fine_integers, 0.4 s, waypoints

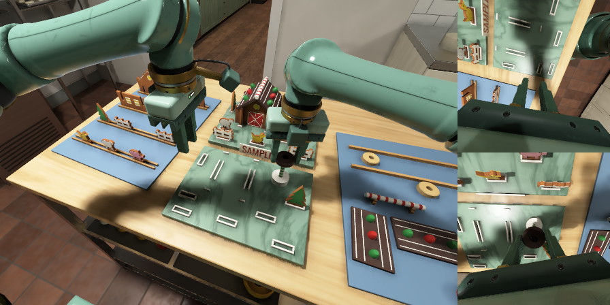R 528 19 105, 1 0 -100, 26 -97 0, 43. L 428 208 181, 0 0 -100, -100 0 0, 23. Base. Head 20 46. Camera 173 28 460, 65 24 -72, 34 -94 0
52784,1880,10457,-31126,-4130,-96,4281,42822,20839,18065,-22236,22182,45,2316,0,0,0,3519,7999

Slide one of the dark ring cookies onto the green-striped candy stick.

52733,1842,6222,-31124,-4131,-68,4066,42831,20832,18059,-22234,22181,50,2316,0,2,1,3516,8000
